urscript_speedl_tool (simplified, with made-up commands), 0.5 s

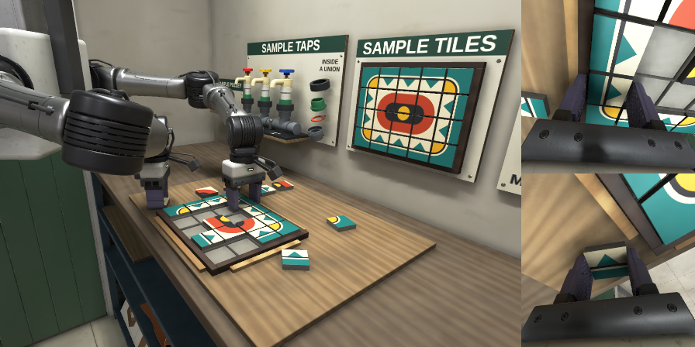R -254 319 731, 0 100 0, 10 0 -99, 47. L -36 312 717, 0 100 0, -81 0 -59, 54. Base. Camera 352, 1 32 95, 100 -2 0

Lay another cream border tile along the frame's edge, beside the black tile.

right: speedl(in_tool([0.033, 0.050, -0.074, 0.00, 0.00, -0.17]), a=5)
right: rq_move(152)
left: speedl(in_tool([-0.044, 0.010, -0.043, 0.00, 0.00, 0.00]), a=5)
left: rq_move(92)
set_base([0.000, 0.000, 0.000])
